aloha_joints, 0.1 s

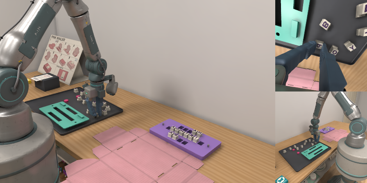R joints -19 36 124 0 20 100, 444 141 787, -1 0 -100, 99 14 -1, 16. Torso joints 145. Base. Camera -66 -869 1371, 55 74 -38, 81 -59 2
[-0.327, 0.633, 2.160, 0.007, 0.357, 1.750, 0.17, 0.145, 0.000, 0.000, 0.000]

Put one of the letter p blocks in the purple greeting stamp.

[-0.326, 0.604, 2.160, 0.005, 0.385, 1.746, 0.01, 0.145, 0.000, 0.000, 0.000]
